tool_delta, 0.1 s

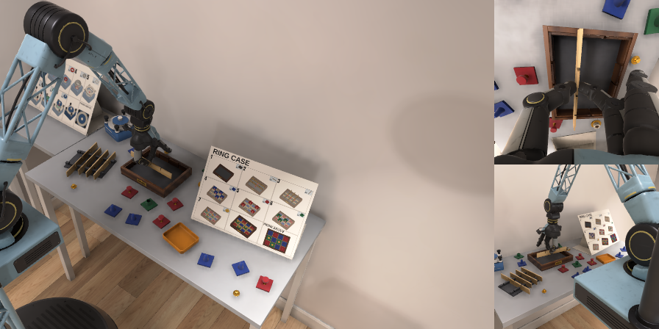R -298 1095 1238, 3 99 10, 52 -10 85, 0, tips 0 -11 175, 30 102 174, 0 10 177, -30 102 174. Camera 1987, 7 65 75, 99 -11 0

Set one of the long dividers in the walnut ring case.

R500500503499500500501t500517491i500505496m500475487r500505496
